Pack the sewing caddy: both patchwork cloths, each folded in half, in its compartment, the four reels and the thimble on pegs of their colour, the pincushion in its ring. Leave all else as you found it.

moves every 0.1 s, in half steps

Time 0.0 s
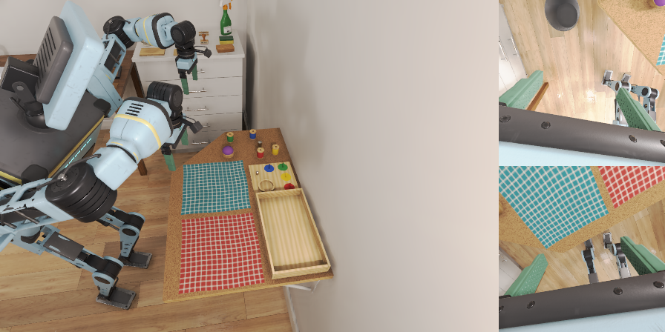C546 R448652405500600500484500401110e418610335 L441649510499600499483499402110e371606539

hold
R500494500e502504501 L500494500
R500478500e505508503 L500478500e503498505
R498464500e506502507 L500464500e506494509
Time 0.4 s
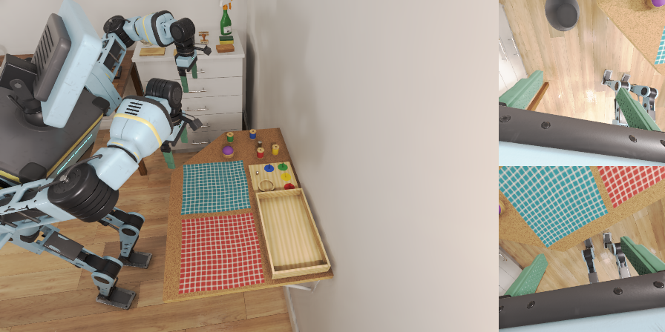C546 R448648405500600500484500401110e418610336 L441645510500600499483499402110e371606539

R500462500e504494507 L500464500e506482507
R502472500e501494506 L500472500e503482505
Re503506503 Le505494503
hold
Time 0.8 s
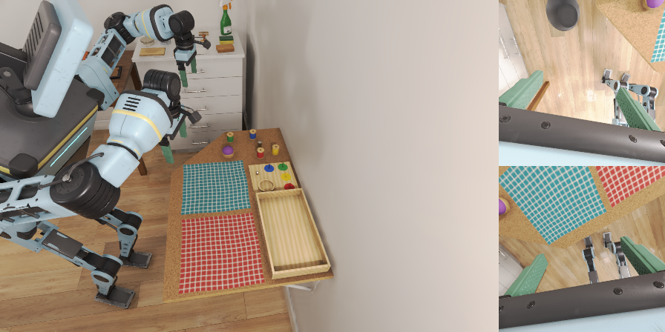C546 R448644405500600500484500401110e419610337 L441641510499600500483499402110e373603541

hold
hold
hold
hold
B503498502
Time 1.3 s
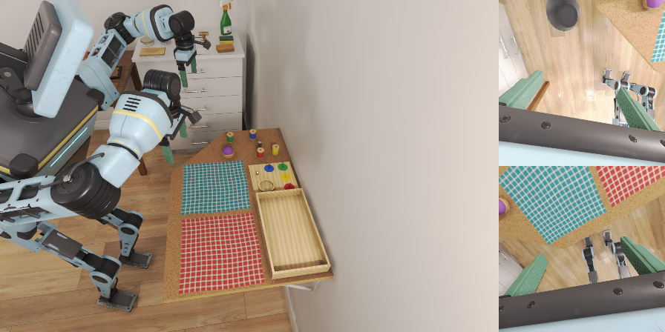C546 R448643405500600500484500401110e419610337 L441641510499600500483499402110e373603541

B509493506
B516487512
B523482517
B529477520
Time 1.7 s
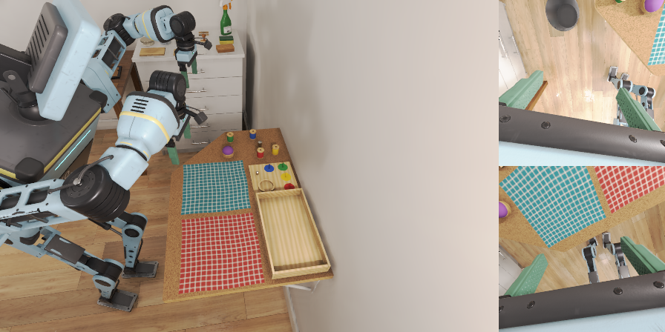C546 R453643403500600500487500401110e427610334 L443641508500600499486499401110e374603536

B534473524
B538471527
B542469529
B544467531
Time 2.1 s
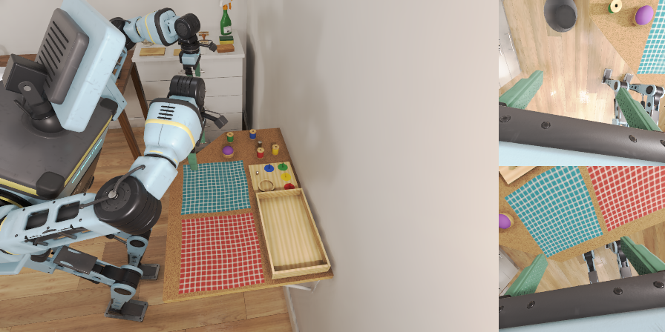C546 R467643398500600500495500400110e446610327 L449641501500600499494499400110e377603524

B545466532
B546465532
B544466531
B542468530
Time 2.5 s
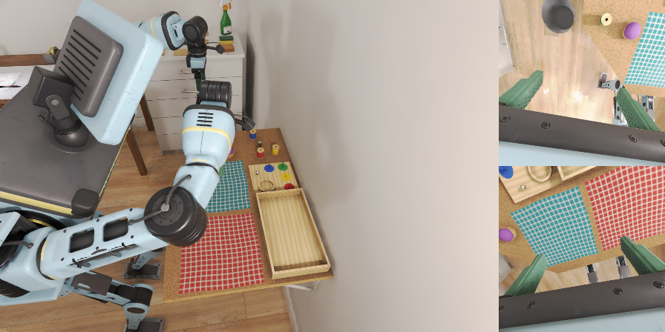C546 R485643393500600500505500400110e471610321 L456641494500600499504499400110e383603510

B539471528
B535474525
B529477521
B523481517
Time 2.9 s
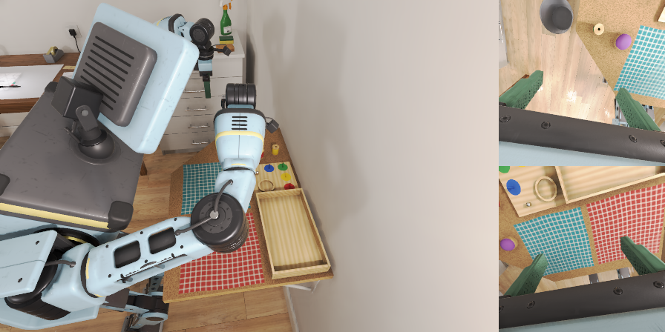C546 R499644391500600500513500401110e490610318 L463641490499600499511499401110e388603500

B517487512
B510492507
hold
hold
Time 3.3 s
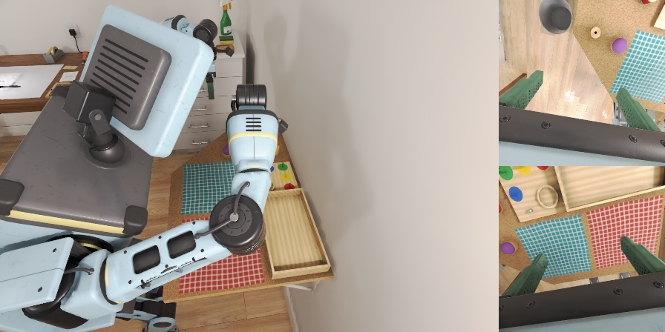C546 R504644391500600500515500401110e497610317 L465641488499600499514500401110e390603496

hold
hold
hold
R496508501500508500497 L501532496
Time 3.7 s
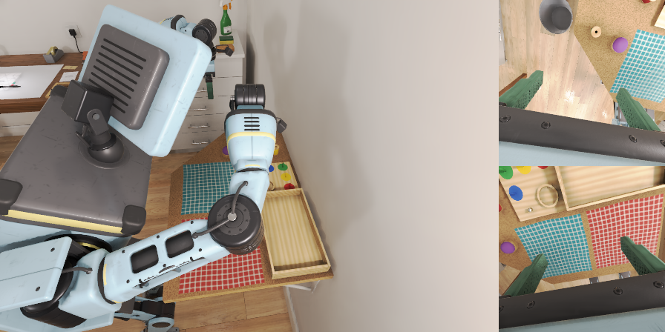C546 R503643391500600500515500401110e497610317 L464641488500600499514500401110e390603497

R490514500500516500493e500492492 L500566492
R486520501500522500500e499484488 L501590489
R484524502500528500495e498484492 L503602487
R484526500500530500500e500494494 L502606485
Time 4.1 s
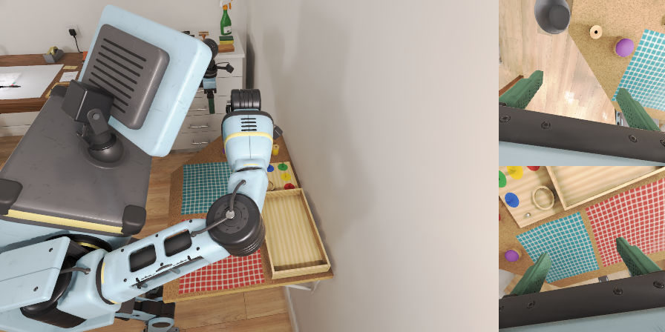C546 R500648391500600500499500400098e497608316 L465659486499600499514499401110e389613499

R484526500500530500496 L500604484500502500500
R482526501500528500500 L501598479500508500500
R482528501500528500495 L502584475500514500492
R482526502500530500500 L503554472500524500500
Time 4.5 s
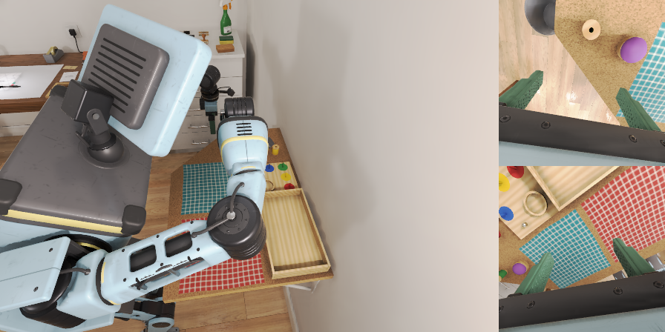C546 R497654391500600500477500403089e497609315 L465680482499600499509499400106e391617500

R484526502500530500496 L503526470500532500490
R482526501500528500500 L502508468501536498500
R482526501500528500495 L502502467500538498494
R484526500500530500500 L502500467500538500500
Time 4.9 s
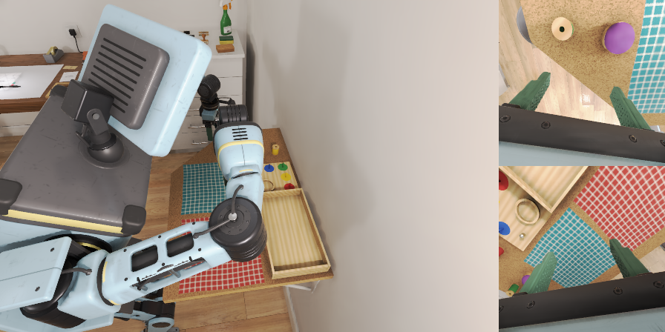C546 R493659391500600500455500411080e497611315 L465684475500600500482500402090e393622501

R482526502502530500495 L504500466500538500494
R482526502502528500500 L504500468500536500500
R482526501500528502496 L504500468500536500495
R484526500500530502500 L504500466500538500500
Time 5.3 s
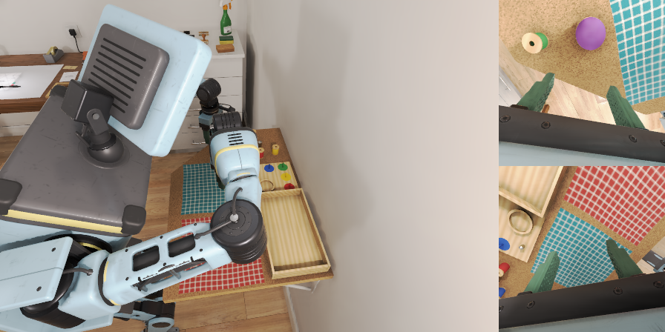C546 R489665392500600500436500423071e498613316 L466684468500600500455500411079e397632502

R484526500500530500495 L502500467500538500494
R482526502500530500500 L502500467500538500500
R482526502500528500496 L504500466500536500494
R482526501500528500500 L504500466500536502500
